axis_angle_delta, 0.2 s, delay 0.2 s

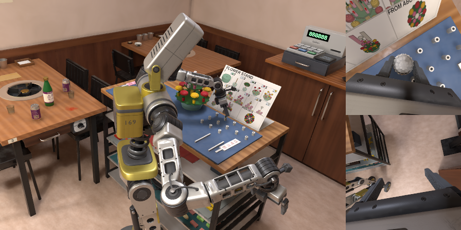R 364 -486 218, 37 21 -91, 49 -87 0, 110. L 594 366 70, 41 -11 -90, -28 -96 -1, 48. Base. Camera -209 -1141 1000, 25 83 -51, 97 -25 7

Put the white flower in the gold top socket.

right position: 0.0 0.0 0.0
left position: -1.0 1.2 4.6; rotation: -0.55 0.31 0.77 0.4; gripper: 3.8
base: 0.0 0.0 0.0
